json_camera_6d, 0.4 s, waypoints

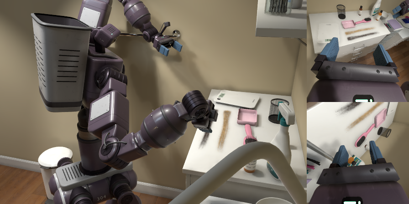R 205 73 1138, 40 39 83, 27 -91 30, 58. L 103 -273 1595, 68 57 -46, -70 32 -63, 94. Camera 741, -3 -90 -43
{"right": {"position": [0.205, 0.073, 1.138], "rotation": [-0.875, -0.110, 0.472, 0.275, -0.915, 0.296], "gripper": 0.058}, "left": {"position": [0.103, -0.273, 1.595], "rotation": [0.212, -0.755, -0.620, -0.701, 0.325, -0.635], "gripper": 0.094}}

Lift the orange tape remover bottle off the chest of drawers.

{"right": {"position": [0.270, 0.109, 1.103], "rotation": [-0.897, 0.336, 0.287, -0.034, -0.700, 0.714], "gripper": 0.058}, "left": {"position": [0.108, -0.246, 1.596], "rotation": [0.282, -0.696, -0.660, -0.703, 0.319, -0.636], "gripper": 0.094}}
